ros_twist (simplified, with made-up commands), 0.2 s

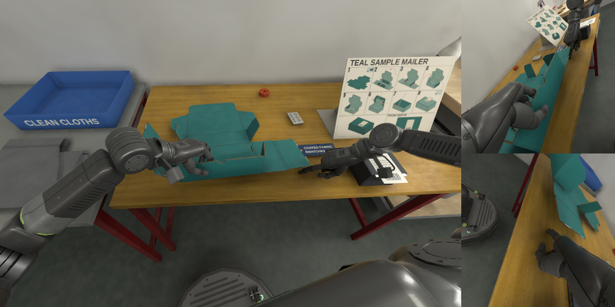R 330 -473 0, -8 -13 -99, 53 83 -15, 0, tips 31 81 91, 27 144 97, 5 40 64, -9 37 59, -21 37 55. L 412 -46 112, -4 -19 -98, -54 83 -13, 0, tips 32 -47 119, 25 -57 121, 6 -39 110, -12 -105 122, -28 -103 103. Base. Head -17 48. Camera 96 -26 572, 59 -20 -78, -30 -95 2

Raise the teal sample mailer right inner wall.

right_twist: {linear: {x: 0.022, y: 0.093, z: 0.026}, angular: {x: 0.02, y: 0.00, z: 0.00}}
right_gripper: {position: 0.000}
right_thumb: {thumb_x: 0.000, thumb_y: 0.000, thumb_z: 0.000}
right_index: {index_x: 0.000, index_y: 0.000, index_z: 0.000}
right_middle: {middle_x: 0.000, middle_y: 0.000, middle_z: 0.000}
right_ring: {ring_x: 0.000, ring_y: 0.000, ring_z: 0.000}
right_little: {little_x: 0.000, little_y: 0.000, little_z: 0.000}
left_twist: {linear: {x: -0.012, y: 0.002, z: -0.100}, angular: {x: 0.00, y: 0.00, z: 0.00}}
left_gripper: {position: 0.000}
left_thumb: {thumb_x: 0.000, thumb_y: 0.000, thumb_z: 0.000}
left_index: {index_x: 0.000, index_y: 0.000, index_z: 0.000}
left_middle: {middle_x: 0.000, middle_y: 0.000, middle_z: 0.000}
left_ring: {ring_x: 0.000, ring_y: 0.000, ring_z: 0.000}
left_little: {little_x: 0.000, little_y: 0.000, little_z: 0.000}
cmd_vel: {linear: {x: 0.000, y: 0.000}, angular: {z: 0.00}}
head: {pan: 0.00, tilt: 0.00}
